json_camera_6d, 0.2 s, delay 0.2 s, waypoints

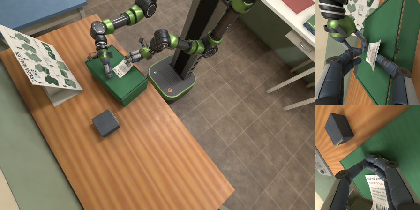R -282 -173 861, 5 77 64, -29 -60 75, 0, tips 0 -5 145, 12 4 146, -12 3 146. L -166 -256 858, -91 37 20, 18 -9 98, 32, tips 0 28 145, 12 -21 146, -12 -21 147. Base. Camera 934, 12 -32 -94
{"right": {"position": [-0.282, -0.173, 0.861], "rotation": [-0.955, 0.220, -0.199, -0.293, -0.598, 0.746], "gripper": 0.000, "thumb": [0.000, -0.005, 0.145], "index": [0.012, 0.004, 0.146], "middle": [-0.012, 0.003, 0.146]}, "left": {"position": [-0.166, -0.256, 0.858], "rotation": [-0.383, -0.924, -0.015, 0.181, -0.092, 0.979], "gripper": 0.032, "thumb": [0.000, 0.028, 0.145], "index": [0.012, -0.021, 0.146], "middle": [-0.012, -0.021, 0.147]}, "base": [0.000, 0.000, 0.000]}

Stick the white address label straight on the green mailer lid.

{"right": {"position": [-0.282, -0.173, 0.862], "rotation": [-0.955, 0.220, -0.199, -0.293, -0.599, 0.745], "gripper": 0.000, "thumb": [0.000, -0.003, 0.145], "index": [0.012, 0.002, 0.145], "middle": [-0.012, 0.003, 0.146]}, "left": {"position": [-0.115, -0.226, 0.827], "rotation": [-0.382, -0.922, 0.060, 0.208, -0.022, 0.978], "gripper": 0.041, "thumb": [0.000, 0.032, 0.145], "index": [0.012, -0.027, 0.146], "middle": [-0.012, -0.027, 0.147]}, "base": [0.000, 0.000, 0.000]}
